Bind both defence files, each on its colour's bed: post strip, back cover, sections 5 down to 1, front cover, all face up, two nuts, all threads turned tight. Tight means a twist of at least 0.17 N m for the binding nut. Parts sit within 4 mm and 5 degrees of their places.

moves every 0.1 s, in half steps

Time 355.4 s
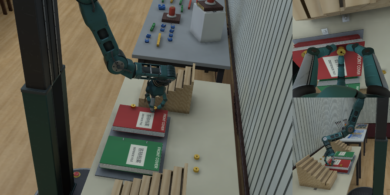C535 R529770618501600500577500436031t500476652i521512653m479512652e484689587

R500498500498378501500t500499500
R500498500498378501500m499500500
R498500501501378502500
R499500503500378500500
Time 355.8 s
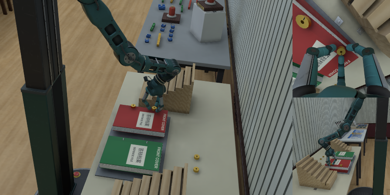C535 R529770617500600501598500519033t500475652i521512653m479512653e493683595

R501500502500378500500
R500500500500378500500
R498500501500378500500
R498500501499378498500
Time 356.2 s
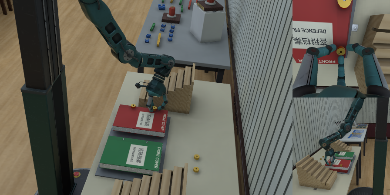C535 R529770618499600501547499588033t500475652i521512653m478513653e488684599

R498500501499378498500
R497500499499378498500
R499500498499378498500
R499500498500378500500
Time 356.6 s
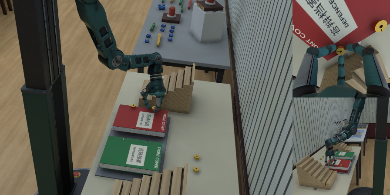C535 R529770618500600501462499592033t500475652i521512653m478513653e475690594

R499500498500376500500
R497500499502380499500
R497500499502384499500
R500502500501392497500
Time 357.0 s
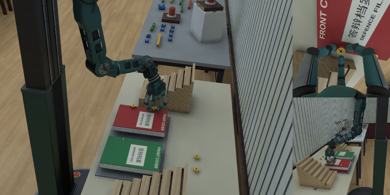C535 R528770618498600500405498530033t500475652i521512653m478513653e463694584

R502502499501404497500
R500502500502416499500
R502502499502428499500
R501502497501456497500
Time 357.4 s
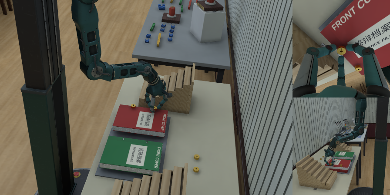C535 R529771618499600500405499468033t500475652i521512653m478513653e458694579

hold
R499500498500498500500
hold
hold
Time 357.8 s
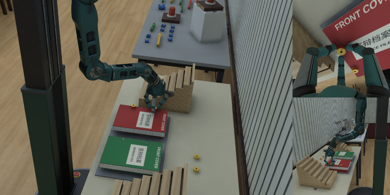C535 R529771618500600500408500461033t500475652i521512653m478513653e458694579

R500500500500508500500t500503500i497498500m503498500
R500500500500518500500t500504500i495497500m505497500
R500500500498538501500t500504500
R500500500498558501500t500501500i498499499m502499499
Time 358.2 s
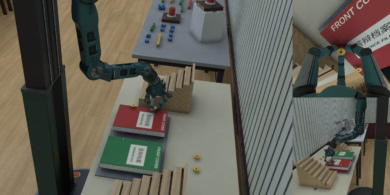C535 R529771617500600500402500480024t500479652i517510653m482510653e458694579

R501500502500578500500t500506498i492495496m508495496
R501500502500592500500t500502500i499499500m501499500
R501500502500602500500t500503499i496497499m504498499
R501500502500612500500t500508497i489494495m510494496
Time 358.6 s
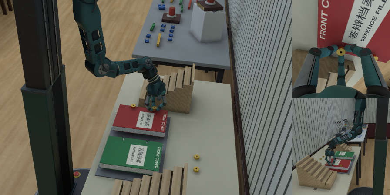C535 R529771617500600500411499546021t500480652i516509652m484509652e463694584

R501500502500620500500t500513494i483490490m516491491
R501500502500624500500t500510495i486492492m513492493
R503498501499624503500t500508496i489493494m511494494
R503498501499622503500t500507497i491495495m509495495
